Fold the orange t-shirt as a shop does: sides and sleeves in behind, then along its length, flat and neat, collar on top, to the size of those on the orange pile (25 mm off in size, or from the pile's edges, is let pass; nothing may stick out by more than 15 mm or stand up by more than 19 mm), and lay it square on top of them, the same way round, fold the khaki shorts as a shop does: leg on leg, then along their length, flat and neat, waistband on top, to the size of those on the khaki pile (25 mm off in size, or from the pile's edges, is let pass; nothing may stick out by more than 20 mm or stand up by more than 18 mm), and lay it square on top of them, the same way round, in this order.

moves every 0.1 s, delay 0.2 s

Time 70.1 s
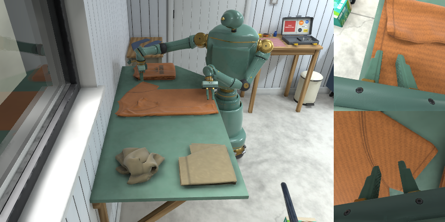C533 R451739717499600500481500598033e490698776 L578753666502571430400500497027e643742702

Le504487476
Le504486476
L500499501e503483475
Le502479474
Le502474471
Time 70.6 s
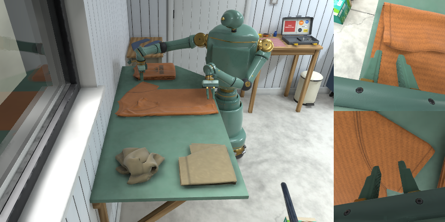C533 R451739718499600500481500598033e490698778 L577750663502574433400500497027e643735691

Le501467469
L500499501e499461470
Le497456473
Le495454478
L500500501e493452483
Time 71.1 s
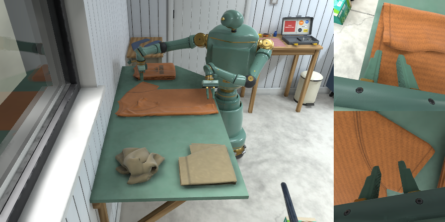C533 R451739718499600500481500598033e490698778 L577750663502574432400500497027e643719675

Le491452488
Le490452494
L500499501e489452499
L501499502501500500503e488453503
R501502504500501499500 L501494497503500500500e495464501
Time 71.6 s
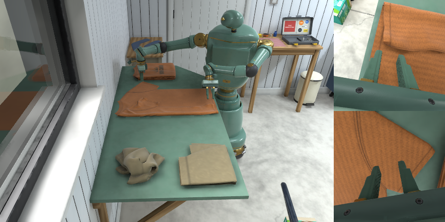C533 R451739718499600500481500598033e490698778 L577750663502574432400500497027e639693667

R501504509500502499500 L499486490507500500500e507480495
R501504511 L499485491511500500500
R501503510500502500500 L499489498513501500500
R501503508 L500492502514501500500
R500502507500501500500 L500494503515500500500
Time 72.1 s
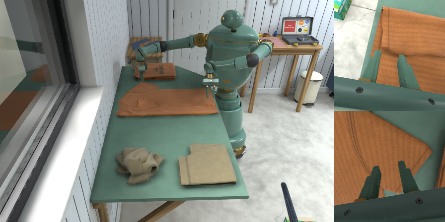C533 R451741721500600500483500599033e490696781 L577746660502580440400500497030e639678666

R501502507500502500500 L500494504515500500500
R501502507 L500495504515500501500
R502502506500501500500 L501495504514500501500
R502501505500502500500 L501496504514500500500
R501502505e501495506 L500496504515500500500
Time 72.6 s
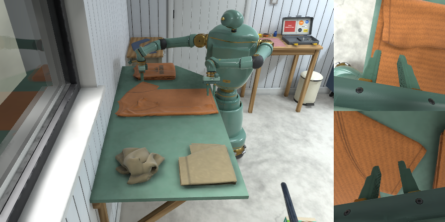C533 R452743725500600500486500599033e490692786 L577742661501593464400500497030e645678663

R501502506500501500500e501499505 L500497505515500500500
R502502506500501500500e502503506 L500498505514500500500
R502502505500502500500e502501506 L500498504514500501500
R501503505 L500499506511500501500
R501503506500502500500 L501501509
